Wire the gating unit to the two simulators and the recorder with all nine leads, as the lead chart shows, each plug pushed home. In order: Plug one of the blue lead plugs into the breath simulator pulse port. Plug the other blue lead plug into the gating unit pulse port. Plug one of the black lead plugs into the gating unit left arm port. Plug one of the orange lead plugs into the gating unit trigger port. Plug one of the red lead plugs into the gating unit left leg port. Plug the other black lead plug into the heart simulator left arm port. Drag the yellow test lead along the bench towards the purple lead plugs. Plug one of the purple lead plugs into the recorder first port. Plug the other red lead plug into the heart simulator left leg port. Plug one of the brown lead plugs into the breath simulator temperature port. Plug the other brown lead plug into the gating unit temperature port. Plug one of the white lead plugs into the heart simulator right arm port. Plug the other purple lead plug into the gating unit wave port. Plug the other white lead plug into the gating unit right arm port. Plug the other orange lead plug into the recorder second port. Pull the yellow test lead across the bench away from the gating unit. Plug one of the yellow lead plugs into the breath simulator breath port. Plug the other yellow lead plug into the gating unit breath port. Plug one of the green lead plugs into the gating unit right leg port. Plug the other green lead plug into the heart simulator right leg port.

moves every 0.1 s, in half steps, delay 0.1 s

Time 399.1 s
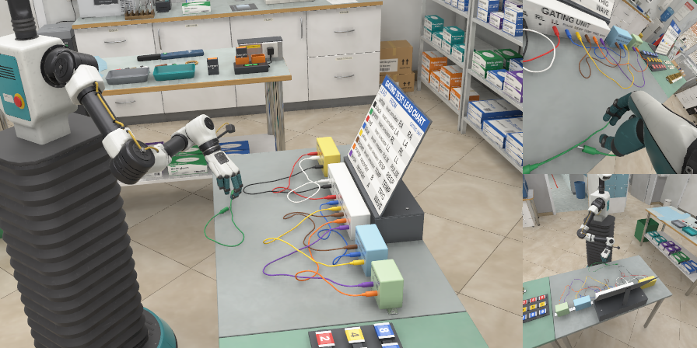C526 R465724673500600500566500425022t514528625i524565625m506565625r490540566l478539559e404670625

hold
hold
hold
hold
hold
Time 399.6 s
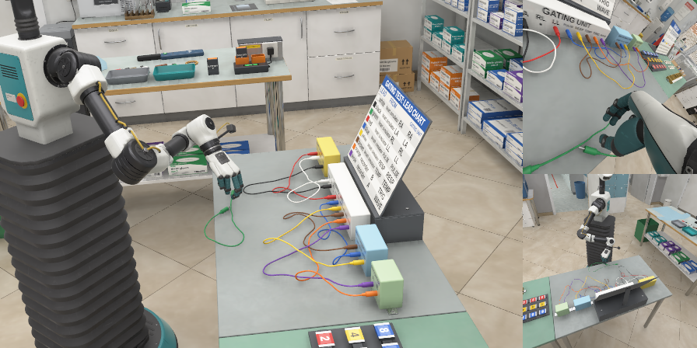C526 R464724673500600500566500425022t514528625i524565625m506565625r490540566l478539559e404670624

R473504497502488496500
R445510492506478492500
R434520491509472492500
R445524495509476495500
R466518498505484496500
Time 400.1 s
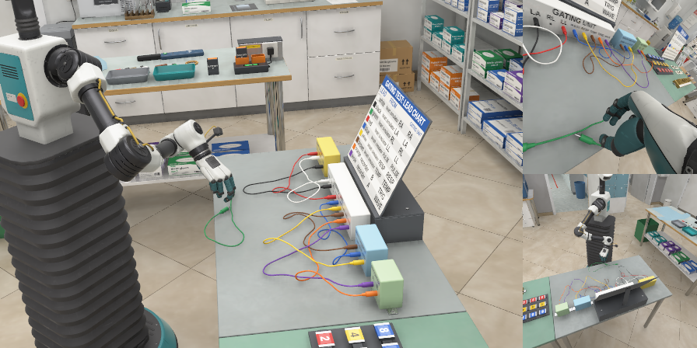C526 R455727672504600504576500435022t514528625i524565625m506565625r490540566l478539559e399662614

R487508501502494499500
hold
hold
hold
R506498510500512500500t501490499i500511500m500510500
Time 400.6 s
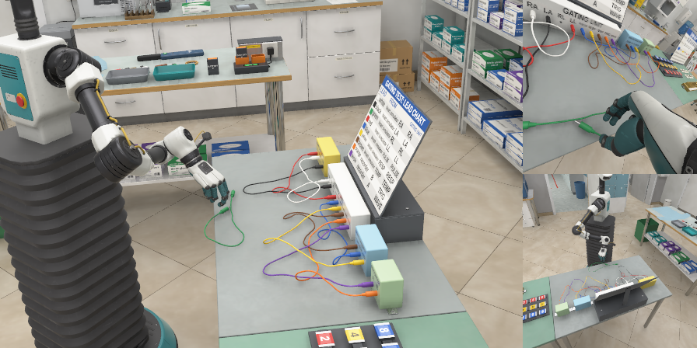C526 R453729671505600506579500439022t514528625i524565625m506565625r490540566l478539559e397661612

R513502515500524500500
R517508520500540500500t500492500i500508500
R517512520499548498500
R514520519500546500500
R510526515500536500500
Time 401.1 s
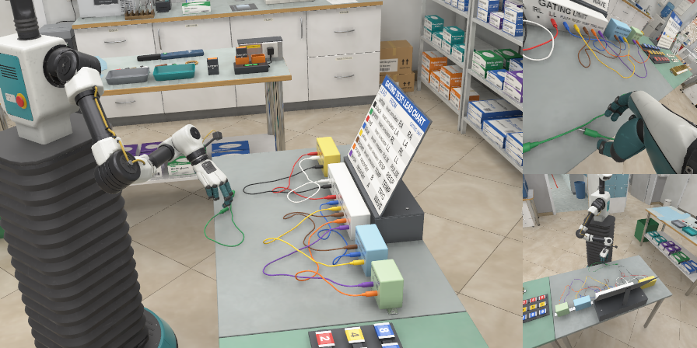C526 R456731674507600505559500419042t515518624i524576625m506575625r490540566l478539559e391681629

R505530509
R502532506499508498500
R500528503
R498520501500500500500
R498510501
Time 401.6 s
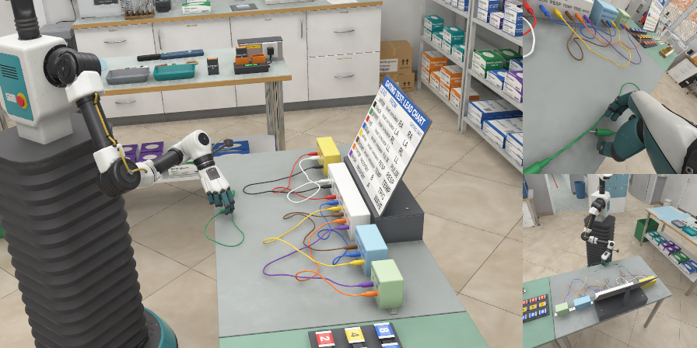C526 R458738676507600504548500412043t515518625i524576625m506575625r490540566l478539559e387687637

hold
hold
R498502501
hold
Rt500507500i500496501m500496501
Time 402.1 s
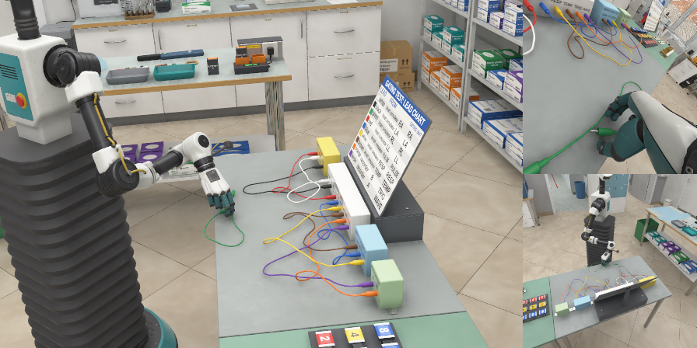C526 R458739676507600504548500412043t515518625i524576625m506575625r490540566l478539559e387688637

R498500501
Rt500506500i500495500m500495500
Rt500505500i500492500m500494500
R497502503t500505500m500494500
Rt500505500i500497499m500495500
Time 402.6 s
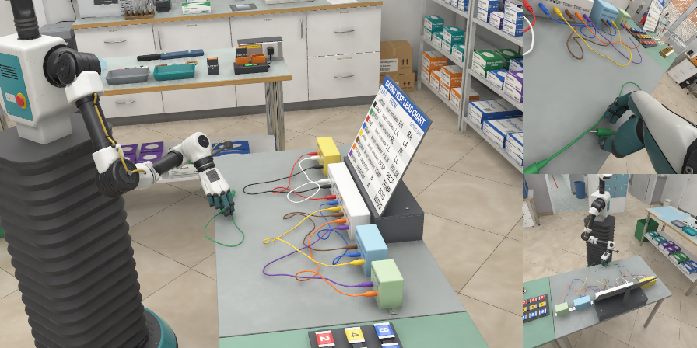C526 R458739675508600503548499412027t515527625i524572627m506567626r490540566l478539559e387687637

Rt500505500m500494500
Rt500505500m500494500
Rt500505500m500494500
Rt500502499m500499499
Rt501510497i499493499m500494498r500500499l501500499
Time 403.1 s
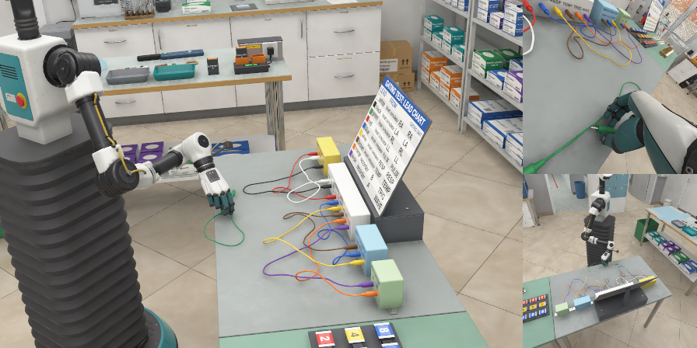C526 R457739675507600504548500412018t515533625i524572625m506560626r490540566l478539559e387687637

Rt502518494i499489498m499491496r500500497l501500497
Rt502522492i498487497m499489495
Rr500500497l501500497
Rm500489495r500500497
Ri499493498r500500497l500501498
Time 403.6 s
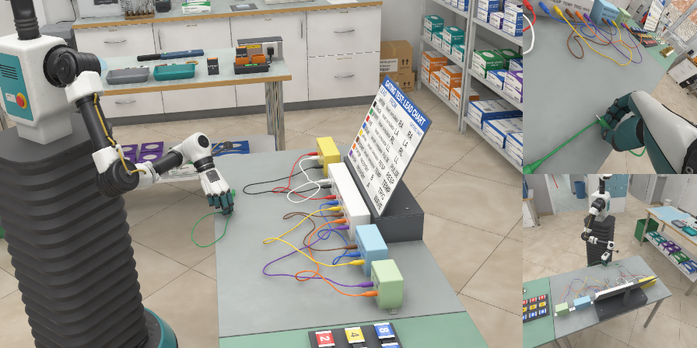C526 R457739675507600504548500412006t517540623i523565624m506559625r490540562l479539556e387687637

R498492501r500500497l500500498
R500482503r500500497l500500498
R503466500
R507452496t500517493r500501498l500501498
R520440483497508503500
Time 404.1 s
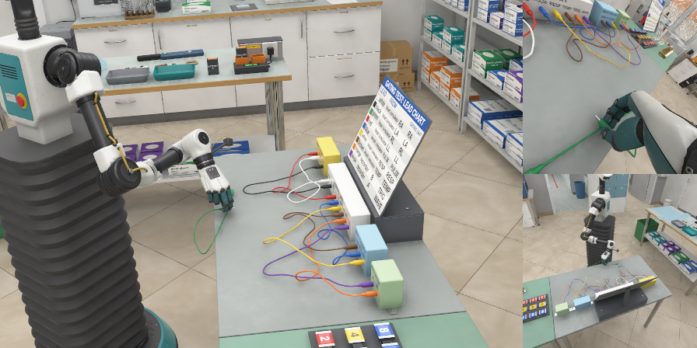C526 R458734675507600504548500412006t518540623i523564624m507559625r491540558l479540553e390684633

R536432466497522505500
R553440451497532508500m499488495r499501499l500501499
R567454439496538511500
R564470442496532511500
R550482454498518507500i500493498r500501499l500501500
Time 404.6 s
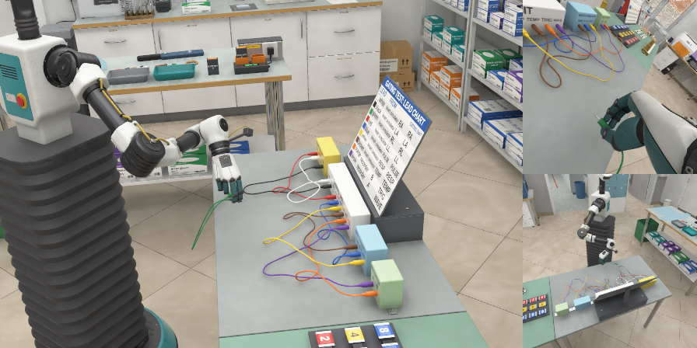C526 R471722662501600501525500403006t518541623i523564624m506559625r490542557l478541551e415659624

R529490472498508501500
R511494488
hold
hold
hold
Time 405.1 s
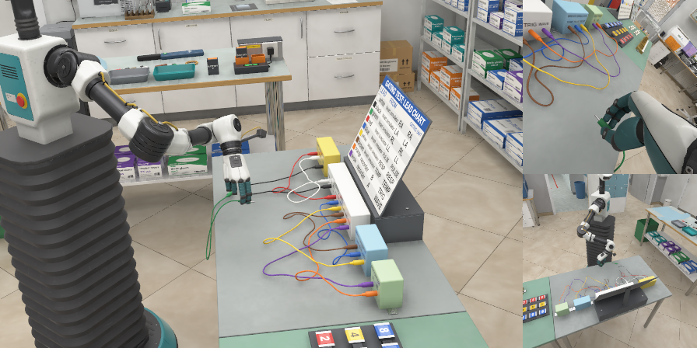C526 R475721659500600500522500402006t518540623i523563624m506559626r490542556l478542551e418653623

hold
hold
R498496501
hold
hold
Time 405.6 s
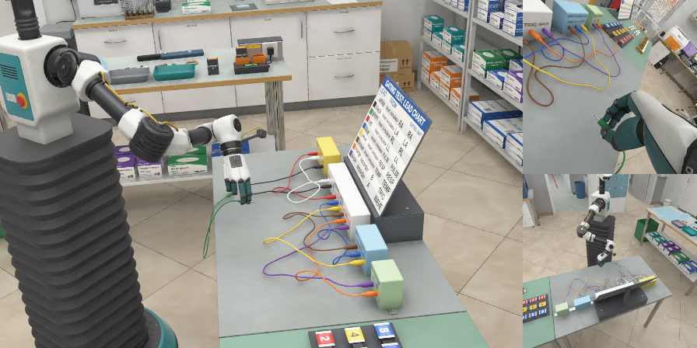C526 R475721658500600500522500402006t518540623i523563624m506559626r490542556l478542551e418653623

hold
B501498502
B507491512
B516479528
B524468543
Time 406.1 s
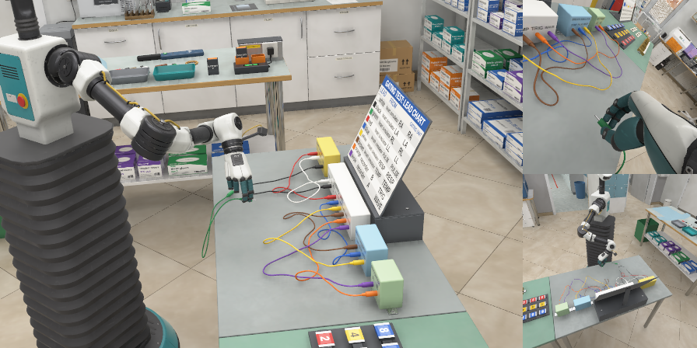C526 R480720664501600500526500404006t518540623i523563624m506559626r490542556l478542551e427653627

R514508504500500503500 B530461552
B533458556
R502500506 B530461552
B524468543
B515480527
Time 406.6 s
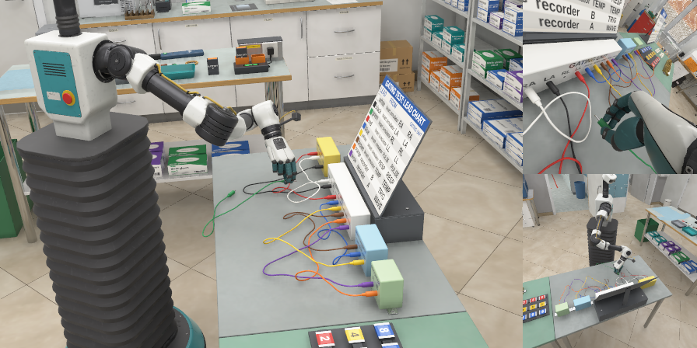C526 R513723697499600500544500410006t518540623i523563624m506559626r490542556l478542551e464653649

Rt499517493i499494499m499487494
hold
hold
hold
hold
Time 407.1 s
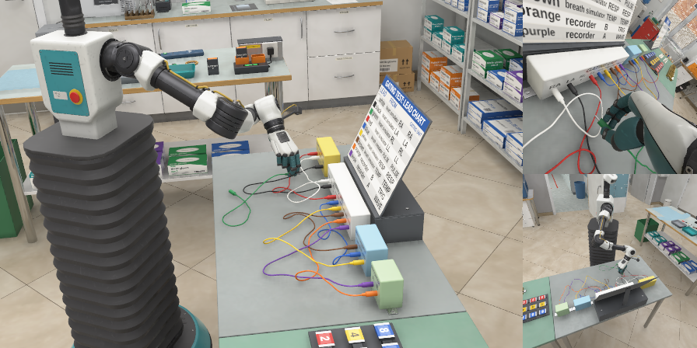C526 R512721699500600500546500411005t518540623i523563625m506558626r490542556l478542551e467653652

hold
hold
hold
hold
hold
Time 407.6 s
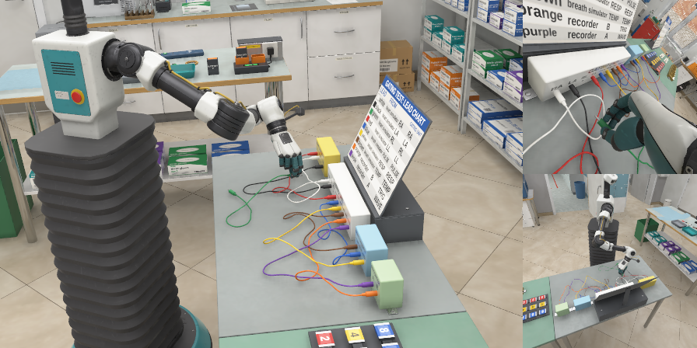C526 R513721700500600500546500411005t518540623i523563625m506558626r490542556l478542551e467653652

hold
hold
R524498506500502500500
R549496508502504499500
R570498495502518496500
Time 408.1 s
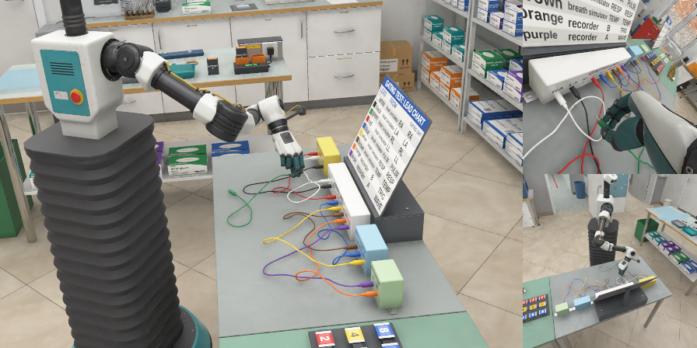C526 R518721700500600501544501410005t518540623i523563625m506558626r490542556l478542551e466657654

R575500477502532493500
R539508471501544492500
R502514472501546489500
R494520460501536492500
R514522446500522494500
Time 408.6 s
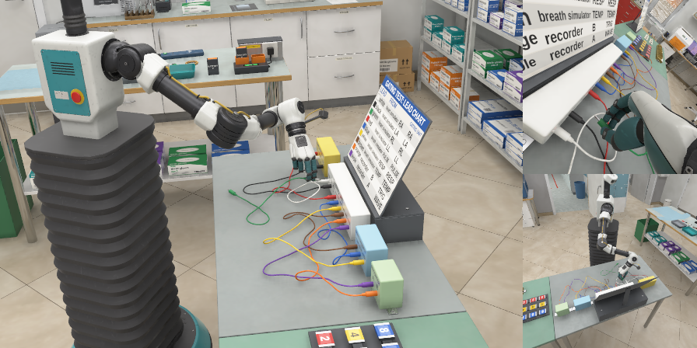C526 R527725694507600501514500401005t518540623i523563625m506558626r490542556l478542551e465662660

R534518454500510497500
R540512473
R527504492
hold
hold
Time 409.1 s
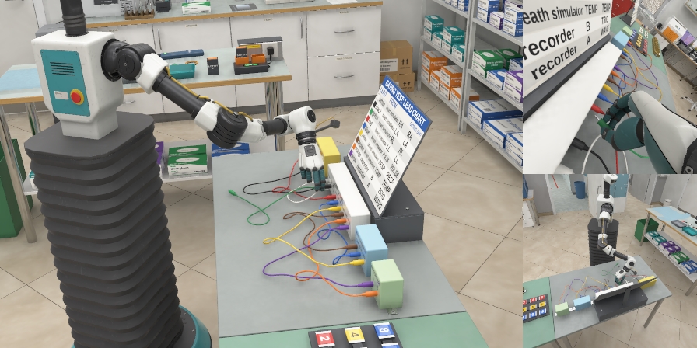C526 R534728687507600501509500400005t518540623i523563625m506558626r490542556l478542551e465663662

hold
hold
hold
hold
R500496503500488497500
R503496503500476497500
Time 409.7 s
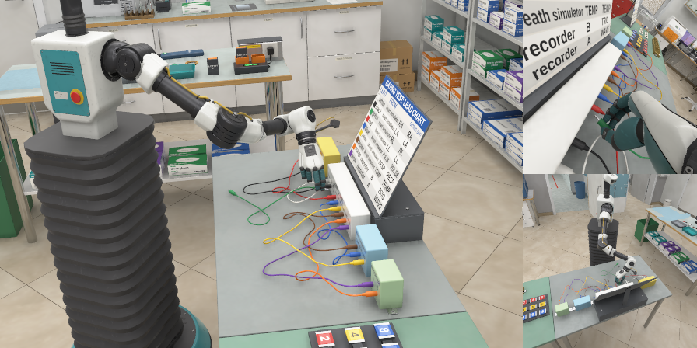C526 R534728687508600501510500401005t518540623i523563625m506558626r490542556l478542551e465663661

R505494503497470497500
R505494503499470498500
R507494505500468497500
R507496505500470497500
R503500503500482497500
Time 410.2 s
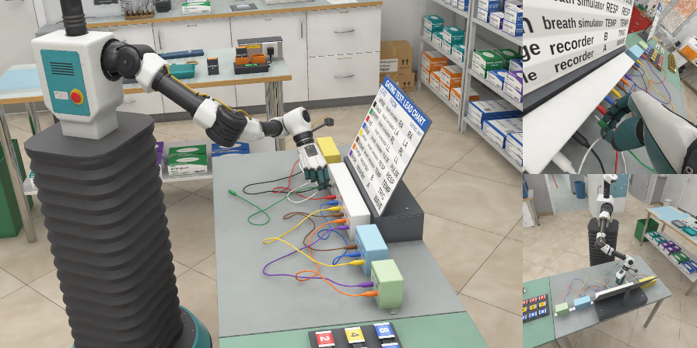C526 R536728688510600502535499406005t518540623i523563625m506558626r490542556l478542551e466658655

R498504501
R496508501500498500500
R498510501
R498508501
R498508501t498517492m499487493
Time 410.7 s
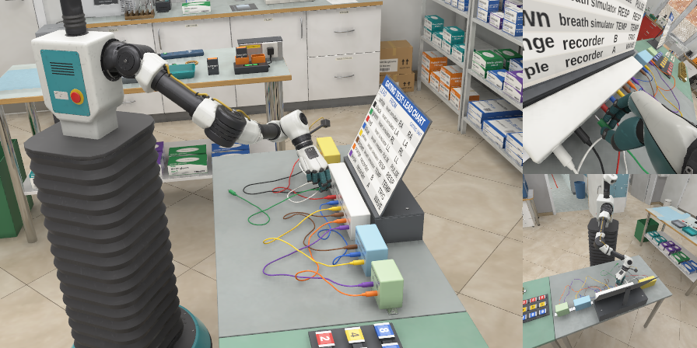C526 R537730688510599503541499409005t518540623i523563625m506558626r490542556l478542551e464660655

R498506501
R498504501
R501502502
R504498502
R507496502
